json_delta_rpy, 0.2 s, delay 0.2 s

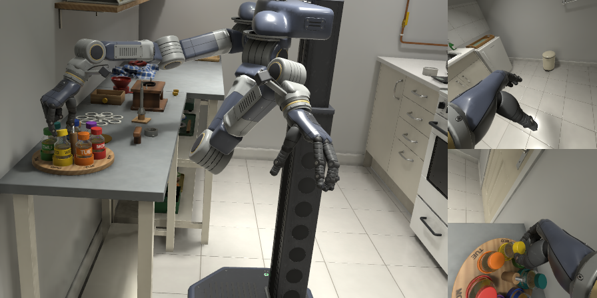R 629 218 114, 1 -1 -100, 67 75 0, 15, tips 15 25 124, 15 66 125, 7 45 63, -10 43 56, -22 41 51. L 63 646 185, 24 34 -91, 64 -76 -12, 96, tips 15 12 123, 21 -106 124, 4 -106 125, -13 -107 122, -28 -104 102. Base. Camera 289 1512 546, -8 -94 -34, -100 6 7

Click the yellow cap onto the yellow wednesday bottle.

{"right": {"position": {"x": -0.8, "y": 0.9, "z": -0.9}, "rotation": {"roll": -5.0, "pitch": -5.3, "yaw": 0.2}, "grip": 0.00}}
